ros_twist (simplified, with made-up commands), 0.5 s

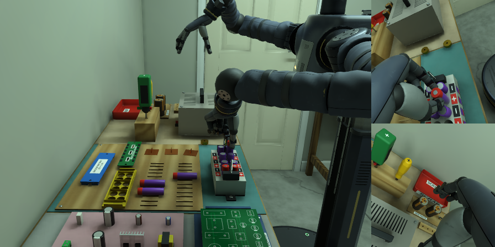R 485 -156 287, 0 0 -100, 100 0 0, 96, tips 15 -12 123, 21 106 124, 4 106 125, -13 107 122, -28 104 102. L 368 259 91, -17 -6 -98, -31 95 0, 5, tips 16 -33 124, 15 -62 126, 7 -44 68, -10 -41 61, -21 -40 55. Base. Camera 443 1026 430, 6 -93 -35, -100 -6 1

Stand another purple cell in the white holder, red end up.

right_twist: {linear: {x: 0.000, y: 0.000, z: 0.000}, angular: {x: 0.00, y: 0.00, z: 0.00}}
right_gripper: {position: 0.096}
right_thumb: {thumb_x: 0.000, thumb_y: 0.000, thumb_z: 0.000}
right_index: {index_x: 0.000, index_y: 0.000, index_z: 0.000}
right_middle: {middle_x: 0.000, middle_y: 0.000, middle_z: 0.000}
right_ring: {ring_x: 0.000, ring_y: 0.000, ring_z: 0.000}
right_little: {little_x: 0.000, little_y: 0.000, little_z: 0.000}
left_twist: {linear: {x: 0.004, y: -0.001, z: -0.017}, angular: {x: 0.00, y: 0.03, z: 0.00}}
left_gripper: {position: 0.009}
left_thumb: {thumb_x: 0.000, thumb_y: 0.016, thumb_z: 0.002}
left_index: {index_x: -0.002, index_y: -0.017, index_z: 0.002}
left_middle: {middle_x: 0.000, middle_y: 0.000, middle_z: 0.000}
left_ring: {ring_x: 0.000, ring_y: 0.000, ring_z: 0.000}
left_little: {little_x: 0.000, little_y: 0.000, little_z: 0.000}
cmd_vel: {linear: {x: 0.000, y: 0.000}, angular: {z: 0.000}}
